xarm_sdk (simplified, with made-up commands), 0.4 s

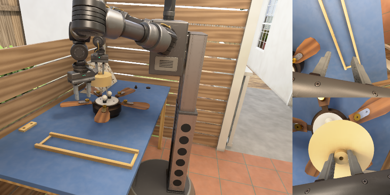R 477 -99 1054, 1 0 -100, 98 22 1, 29. L 425 350 1066, 0 0 -100, 65 76 0, 48. Base. Camera 80 1183 1436, 5 -92 -39, -100 -8 6
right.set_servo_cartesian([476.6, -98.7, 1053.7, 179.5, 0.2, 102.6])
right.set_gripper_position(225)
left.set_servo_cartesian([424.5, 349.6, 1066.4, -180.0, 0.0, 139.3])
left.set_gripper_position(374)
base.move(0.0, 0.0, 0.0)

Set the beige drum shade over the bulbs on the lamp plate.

right.set_servo_cartesian([424.2, -70.1, 1014.5, 179.9, 0.1, 102.7])
right.set_gripper_position(140)
left.set_servo_cartesian([424.7, 349.5, 1066.3, -180.0, 0.0, 139.3])
